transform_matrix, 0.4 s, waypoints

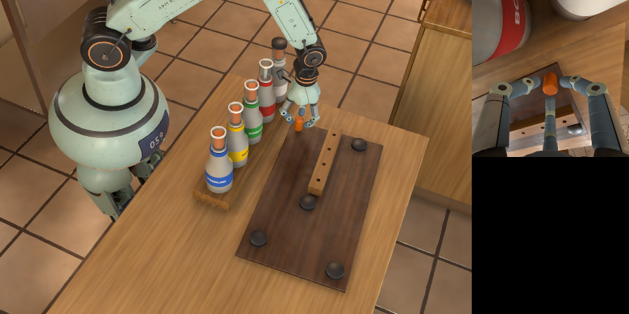R 429 263 53, 0 0 -100, 76 65 0, 38, tips 0 -27 146, 23 13 146, -23 13 147. Base. Camera 725 -801 1145, -28 59 -76, 90 44 1
matrix: -0.647 0.762 0.000 0.429 0.762 0.647 -0.002 0.263 -0.002 -0.001 -1.000 0.053; gripper: 0.038; thumb: 0.000 -0.027 0.146; index: 0.023 0.013 0.146; middle: -0.023 0.013 0.147
base: 0.000 0.000 0.000

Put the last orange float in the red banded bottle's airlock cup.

matrix: -0.648 0.762 0.003 0.429 0.762 0.648 -0.001 0.263 -0.002 0.001 -1.000 0.054; gripper: 0.016; thumb: 0.000 -0.016 0.146; index: 0.014 0.007 0.146; middle: -0.013 0.007 0.147
